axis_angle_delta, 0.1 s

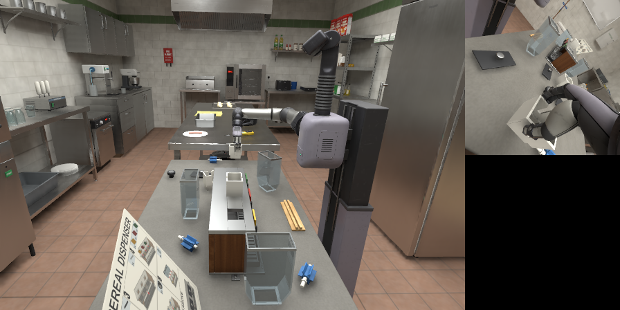R 363 -415 115, 0 0 -100, 10 99 0, 48, tips 13 8 105, 19 68 105, 5 68 105, -8 35 47. Base. Camera 436 1031 563, -2 -94 -33, -100 2 2

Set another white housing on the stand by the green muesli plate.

position: 0.4 4.8 5.2; rotation: 0.00 0.00 -1.00 10.3; gripper: 3.3; thumb: 0.3 3.6 -1.0; index: -0.1 -1.9 -0.3; middle: 0.0 -1.9 -0.5; ring: 0.0 0.1 -0.1
base: 0.0 0.0 0.0
